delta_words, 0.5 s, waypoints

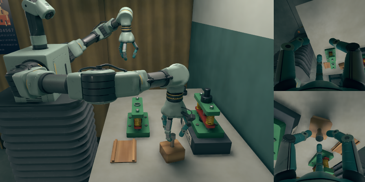R 129 459 663, 0 100 0, -100 0 -1, 47, tips 0 -32 147, 27 16 147, -27 15 146. L -65 273 1224, 0 100 0, 96 0 29, 62, tips 0 39 146, 34 -19 146, -34 -20 147. Base. Camera 563, -1 38 92, 100 3 0

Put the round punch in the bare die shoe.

R right 1 tipaway 0 close 15t500508500i493495499m507496499 L right 0 open 1t500501500i500500501m500500500 B500500500
